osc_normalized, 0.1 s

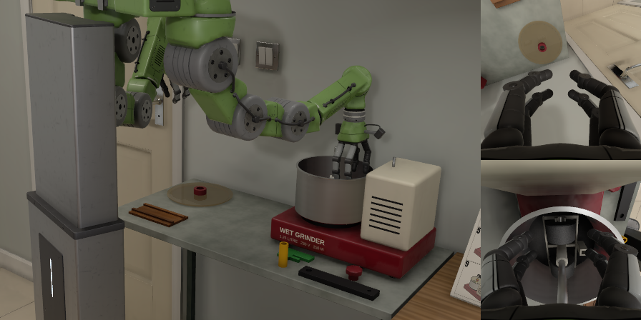R 657 -98 220, 1 -5 -100, -95 -30 0, 84, tips 18 -50 146, 18 50 147, -18 50 147, -18 -50 147. L 424 459 362, 33 26 -91, -6 97 25, 26, tips 19 21 147, 18 -21 147, -18 -21 147, -18 21 147. Base. Camera -639 -1288 784, 58 76 -30, 80 -60 3

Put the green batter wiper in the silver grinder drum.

[-0.031, -0.011, 0.074, 0.023, -0.034, -0.040, -0.34, 0.000, 0.000, 0.000, 0.000, 0.000, 0.000, 0.000, 0.000, 0.000, 0.000, 0.000, 0.000, 0.088, -0.152, -0.012, -0.010, -0.004, -0.113, 0.58, 0.000, 0.000, 0.000, 0.000, 0.000, 0.000, 0.000, 0.000, 0.000, 0.000, 0.000, 0.000, 0.000, 0.000, 0.000]
